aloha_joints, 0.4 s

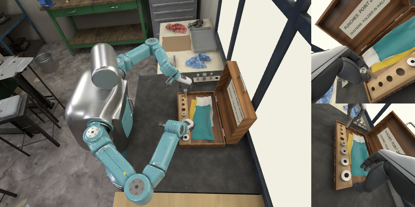R joints 101 50 -88 118 -102 57 -158, 493 -114 133, -1 0 -100, 64 77 -1, 51, tips 15 14 125, 21 79 126, 4 80 126. L joints 95 53 -83 127 52 -86 77, 507 201 125, 1 1 -100, -100 -7 -1, 12, tips 15 -32 125, 21 -58 126, 4 -58 126. Torso joints 223. Base. Camera 461 -613 1005, -13 63 -77, 99 5 -12
[1.666, 0.934, -1.449, 2.221, 0.904, -1.494, 1.350, 0.12, 0.015, -0.032, 0.125, 0.021, -0.058, 0.126, 0.004, -0.058, 0.126, 1.770, 0.866, -1.539, 2.062, -1.785, 0.993, -2.754, 0.53, 0.015, 0.014, 0.125, 0.021, 0.079, 0.126, 0.004, 0.080, 0.126, 0.223, 0.000, 0.000, 0.000]

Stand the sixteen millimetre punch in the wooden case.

[1.613, 0.881, -1.487, 2.263, 0.831, -1.482, 1.400, 0.00, 0.018, -0.050, 0.119, 0.021, -0.046, 0.122, 0.004, -0.053, 0.123, 1.769, 0.867, -1.539, 2.063, -1.785, 0.992, -2.754, 0.53, 0.015, 0.014, 0.125, 0.021, 0.079, 0.126, 0.004, 0.080, 0.126, 0.223, 0.000, 0.000, 0.000]
